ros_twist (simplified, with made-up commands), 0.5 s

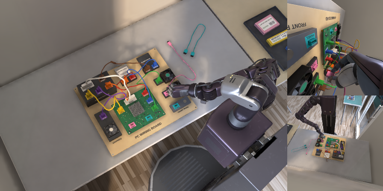R 396 -90 80, 83 -10 -55, 17 98 8, 2, tips 15 30 105, 16 51 105, 6 38 53, -9 36 47, -18 35 42. Base. Camera -14 502 1583, 28 -29 -92, -66 -75 3

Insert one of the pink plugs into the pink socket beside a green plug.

twist: {linear: {x: -0.004, y: 0.012, z: -0.029}, angular: {x: 0.00, y: 0.00, z: 0.00}}
gripper: {position: 0.000}
thumb: {thumb_x: 0.004, thumb_y: -0.018, thumb_z: 0.007}
index: {index_x: -0.005, index_y: 0.017, index_z: 0.008}
middle: {middle_x: 0.000, middle_y: 0.000, middle_z: -0.002}
ring: {ring_x: 0.000, ring_y: 0.000, ring_z: 0.000}
little: {little_x: 0.000, little_y: 0.000, little_z: 0.000}
cmd_vel: {linear: {x: 0.000, y: 0.000}, angular: {z: 0.000}}
